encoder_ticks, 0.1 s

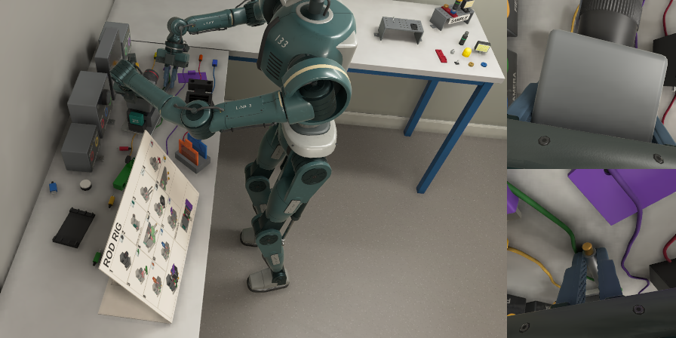R joints 9 48 -18 98 -106 72 123, 428 -273 17, 18 50 -85, -94 33 0, 14. L joints 70 -1 -77 50 -89 74 117, 518 -102 103, -15 -43 -89, -95 33 0, 82. Torso joints 494. Base. Camera 401 1108 1226, -15 -62 -77, -99 12 10
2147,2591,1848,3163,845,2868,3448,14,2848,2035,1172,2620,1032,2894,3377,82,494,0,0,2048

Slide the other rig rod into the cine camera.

2149,2591,1847,3161,847,2870,3447,0,2843,2032,1170,2612,1030,2889,3371,69,494,0,0,2048
